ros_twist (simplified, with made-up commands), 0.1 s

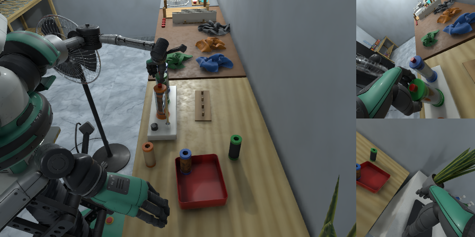R 419 -252 305, 0 0 -100, 100 0 0, 96, tips 15 -12 123, 21 106 124, 4 106 125, -13 107 122, -28 104 102. L 420 478 187, -1 0 -100, 32 -95 0, 49, tips 8 -15 124, 20 -80 125, 3 -77 125, -13 -72 122, -28 -74 109. Base. Camera 532 -521 806, -3 75 -66, 100 0 -4

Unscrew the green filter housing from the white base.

right_twist: {linear: {x: 0.000, y: 0.000, z: 0.000}, angular: {x: 0.00, y: 0.00, z: 0.00}}
right_gripper: {position: 0.096}
right_thumb: {thumb_x: 0.000, thumb_y: 0.000, thumb_z: 0.000}
right_index: {index_x: 0.000, index_y: 0.000, index_z: 0.000}
right_middle: {middle_x: 0.000, middle_y: 0.000, middle_z: 0.000}
right_ring: {ring_x: 0.000, ring_y: 0.000, ring_z: 0.000}
right_little: {little_x: 0.000, little_y: 0.000, little_z: 0.000}
left_twist: {linear: {x: -0.002, y: 0.004, z: 0.003}, angular: {x: 0.02, y: -0.03, z: 0.46}}
left_gripper: {position: 0.034}
left_thumb: {thumb_x: -0.044, thumb_y: 0.089, thumb_z: 0.016}
left_index: {index_x: -0.001, index_y: -0.058, index_z: 0.010}
left_middle: {middle_x: 0.002, middle_y: -0.035, middle_z: 0.010}
left_ring: {ring_x: 0.000, ring_y: 0.000, ring_z: 0.000}
left_little: {little_x: 0.000, little_y: 0.000, little_z: 0.000}
cmd_vel: {linear: {x: 0.000, y: 0.000}, angular: {z: 0.00}}
